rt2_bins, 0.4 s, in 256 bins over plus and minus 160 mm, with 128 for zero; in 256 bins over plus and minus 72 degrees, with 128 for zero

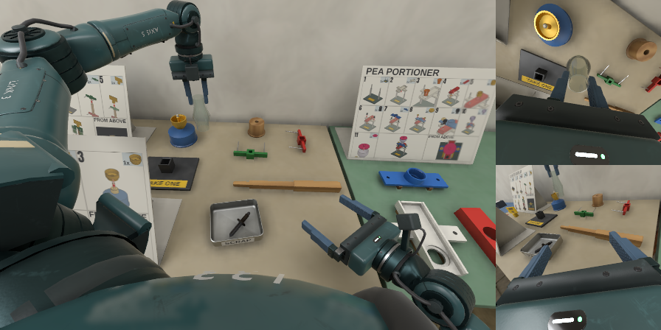R 398 26 109, 40 89 -24, 91 -41 0, 110. L 514 487 196, 0 1 -100, 66 -75 -1, 35. Base. Head 32 46. Camera 97 43 512, 59 37 -72, 53 -84 0

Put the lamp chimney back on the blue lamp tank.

0 128 128 128 128 128 128 0 122 194 152 128 128 128 183 128 128 128 128 128
